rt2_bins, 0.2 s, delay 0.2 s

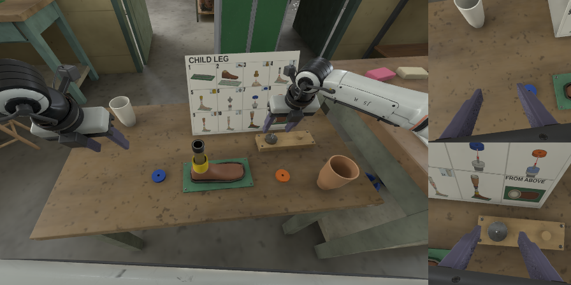R 584 -206 97, 25 1 -97, 8 -100 1, 72. L 426 301 179, 31 5 -95, 16 -99 0, 66. Base. Head 2 53. Camera 144 3 577, 61 2 -79, 4 -100 0

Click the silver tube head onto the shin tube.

0 130 129 108 125 154 130 112 128 128 128 128 128 128 123 128 128 128 128 128
